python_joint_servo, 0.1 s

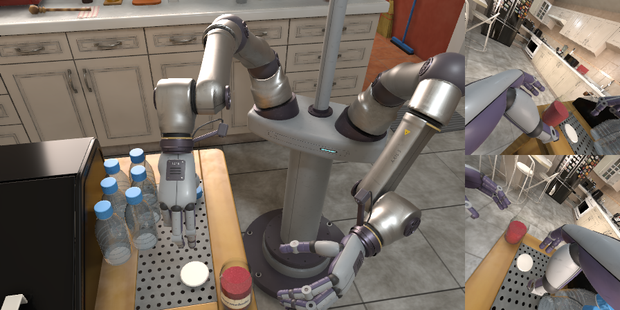R joints -17 55 52 -16 43 -6, 720 -85 943, 0 -1 -100, 90 44 -1, 74, tips 17 6 137, 27 97 138, 6 97 138, -11 31 88. L joints 4 50 101 -43 -42 82, 713 124 903, 31 -90 -31, -94 -33 1, 89, tips 16 1 137, 27 -104 138, 5 -105 138, -17 -105 134. Camera 1101 208 1491, -70 -35 -62, -44 90 -1
right.servo_j([-0.296, 0.967, 0.906, -0.280, 0.748, -0.109])
right.gripper.move(0.074)
right.move_thumb(0.017, 0.006, 0.137)
right.move_index(0.027, 0.097, 0.138)
right.move_middle(0.006, 0.097, 0.138)
right.move_ring(-0.011, 0.031, 0.088)
left.servo_j([0.063, 0.881, 1.755, -0.743, -0.732, 1.428])
left.gripper.move(0.089)
left.move_thumb(0.016, 0.001, 0.137)
left.move_index(0.027, -0.104, 0.138)
left.move_middle(0.005, -0.105, 0.138)
left.move_ring(-0.017, -0.105, 0.134)

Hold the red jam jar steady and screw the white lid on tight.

right.servo_j([-0.291, 1.101, 0.700, -0.218, 0.822, -0.208])
right.move_index(0.027, 0.096, 0.138)
right.move_middle(0.005, 0.097, 0.138)
left.servo_j([0.079, 1.004, 1.678, -0.741, -0.882, 1.484])
left.gripper.move(0.090)
left.move_thumb(0.016, 0.002, 0.137)
left.move_ring(-0.017, -0.106, 0.134)
